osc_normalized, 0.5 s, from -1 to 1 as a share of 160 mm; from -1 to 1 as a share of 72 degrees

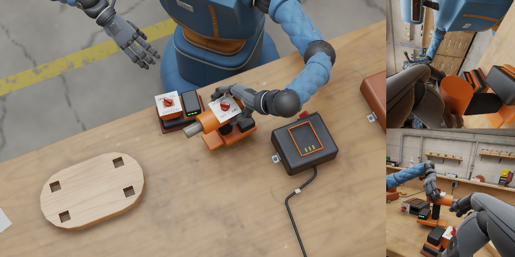R 532 0 219, -14 60 -79, 66 65 37, 96, tips 17 -11 123, 29 103 124, 6 104 125, -18 104 121. L 622 291 183, 44 -44 -78, 64 76 -6, 51, tips 16 -16 124, 27 -84 126, 6 -83 124, -16 -88 122. Camera 1310 563 1733, -35 -20 -91, -40 92 -5

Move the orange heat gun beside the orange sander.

[0.000, 0.000, 0.000, 0.000, 0.000, 0.000, -1.00, 0.000, 0.000, 0.000, 0.000, 0.000, 0.000, 0.000, 0.000, 0.000, 0.000, 0.000, 0.000, -0.136, 0.017, -0.191, 0.004, -0.006, -0.126, 0.25, 0.000, 0.000, 0.000, 0.000, 0.000, 0.000, 0.000, 0.000, 0.000, -0.001, -0.006, 0.002]
